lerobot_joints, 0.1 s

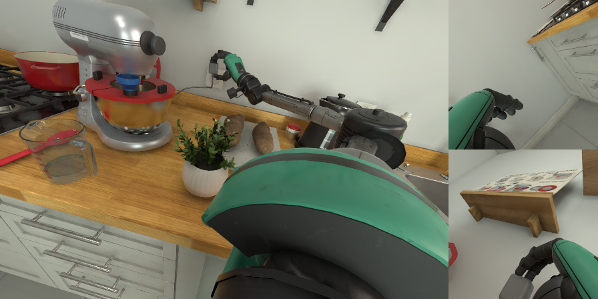R joints 84 116 -81 85 78 24 15, 446 -758 1139, 85 -40 -34, 34 -6 94, 36, tips 14 20 124, 24 72 126, 6 71 125, -10 43 56, -22 42 51. L joints -10 44 22 139 37 -57 19, 479 306 905, 42 -5 -90, -90 8 -43, 96, tips 15 12 123, 21 -106 124, 4 -106 125, -13 -107 122, -28 -104 102. Torso joints 189. Base. Head -66 29. Camera 123 -83 1255, 26 -80 -54, -90 -41 18
{"right_j1.pos": 84.5, "right_j2.pos": 115.7, "right_j3.pos": -81.0, "right_j4.pos": 85.3, "right_j5.pos": 77.9, "right_j6.pos": 24.1, "right_j7.pos": 15.4, "right_grip.pos": 38, "right_thumb_x.pos": 13.9, "right_thumb_y.pos": 20.4, "right_thumb_z.pos": 124.3, "right_index_x.pos": 23.5, "right_index_y.pos": 72.2, "right_index_z.pos": 125.5, "right_middle_x.pos": 6.0, "right_middle_y.pos": 71.3, "right_middle_z.pos": 125.5, "right_ring_x.pos": -10.0, "right_ring_y.pos": 43.1, "right_ring_z.pos": 55.7, "right_little_x.pos": -21.8, "right_little_y.pos": 41.6, "right_little_z.pos": 51.0, "left_j1.pos": -9.9, "left_j2.pos": 43.6, "left_j3.pos": 22.4, "left_j4.pos": 139.2, "left_j5.pos": 37.3, "left_j6.pos": -57.3, "left_j7.pos": 18.5, "left_grip.pos": 100, "left_thumb_x.pos": 15.1, "left_thumb_y.pos": 12.0, "left_thumb_z.pos": 123.1, "left_index_x.pos": 21.1, "left_index_y.pos": -105.6, "left_index_z.pos": 124.2, "left_middle_x.pos": 4.0, "left_middle_y.pos": -106.2, "left_middle_z.pos": 125.3, "left_ring_x.pos": -12.6, "left_ring_y.pos": -106.9, "left_ring_z.pos": 121.5, "left_little_x.pos": -28.1, "left_little_y.pos": -104.4, "left_little_z.pos": 102.2, "t1.pos": 189.3, "forward.pos": 0.0, "left.pos": 0.0, "turn_left.pos": 0.0, "pan.pos": -65.9, "tilt.pos": 28.6}

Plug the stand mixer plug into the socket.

{"right_j1.pos": 85.2, "right_j2.pos": 115.6, "right_j3.pos": -81.8, "right_j4.pos": 85.1, "right_j5.pos": 78.9, "right_j6.pos": 24.8, "right_j7.pos": 14.4, "right_grip.pos": 22, "right_thumb_x.pos": 17.0, "right_thumb_y.pos": 51.6, "right_thumb_z.pos": 115.2, "right_index_x.pos": 21.7, "right_index_y.pos": 55.1, "right_index_z.pos": 121.3, "right_middle_x.pos": 5.2, "right_middle_y.pos": 55.9, "right_middle_z.pos": 120.1, "right_ring_x.pos": -10.1, "right_ring_y.pos": 43.4, "right_ring_z.pos": 55.5, "right_little_x.pos": -21.3, "right_little_y.pos": 41.1, "right_little_z.pos": 51.6, "left_j1.pos": -9.9, "left_j2.pos": 43.6, "left_j3.pos": 22.4, "left_j4.pos": 139.2, "left_j5.pos": 37.3, "left_j6.pos": -57.3, "left_j7.pos": 18.5, "left_grip.pos": 100, "left_thumb_x.pos": 15.0, "left_thumb_y.pos": 12.0, "left_thumb_z.pos": 123.1, "left_index_x.pos": 21.1, "left_index_y.pos": -105.6, "left_index_z.pos": 124.2, "left_middle_x.pos": 4.0, "left_middle_y.pos": -106.2, "left_middle_z.pos": 125.3, "left_ring_x.pos": -12.6, "left_ring_y.pos": -106.9, "left_ring_z.pos": 121.5, "left_little_x.pos": -28.1, "left_little_y.pos": -104.4, "left_little_z.pos": 102.2, "t1.pos": 189.3, "forward.pos": 0.0, "left.pos": -0.2, "turn_left.pos": 0.0, "pan.pos": -65.9, "tilt.pos": 28.6}
